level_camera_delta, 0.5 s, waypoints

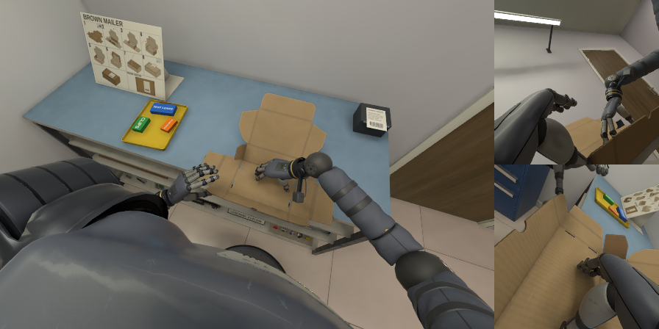R 93 649 294, 0 100 1, -91 -1 42, 96, tips 15 -12 123, 21 106 124, 4 107 125, -12 107 122, -28 104 102. L -115 575 255, 88 32 35, -29 95 -14, 96, tips 15 13 123, 21 -103 125, 4 -106 125, -12 -107 122, -28 -104 102. Base. Head 26 60. Camera 1465, 0 87 50, 100 0 0

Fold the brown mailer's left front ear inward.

R500508497497499497500t500500500i500500500m502498501r500500500 L532481524493535519500t500499500i500497499m500501500r500500500
